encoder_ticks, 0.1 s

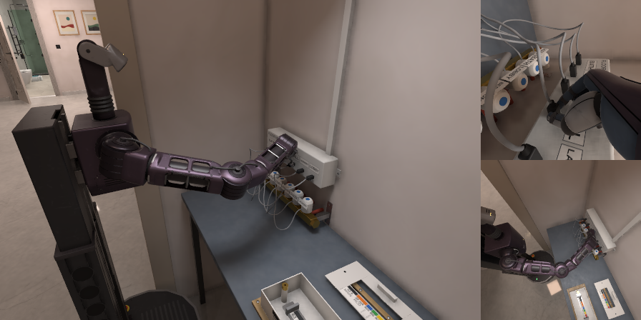R joints 72 26 -63 61 91 -49 -87, 686 -66 233, 66 5 -75, -7 100 0, 1, tips 16 30 103, 13 50 104, 6 38 53, -9 36 47, -18 35 43. Torso joints 699. Base. Camera 85 -904 746, 37 82 -44, 91 -42 -2
2862,2342,1332,2737,3086,1489,1058,1,16,30,103,13,50,104,6,38,53,-9,36,47,-18,35,43,699,0,0,2048

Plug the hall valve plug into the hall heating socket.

2863,2334,1335,2714,3089,1491,1042,0,16,57,90,19,22,89,6,38,53,-9,36,47,-18,35,43,699,0,0,2048
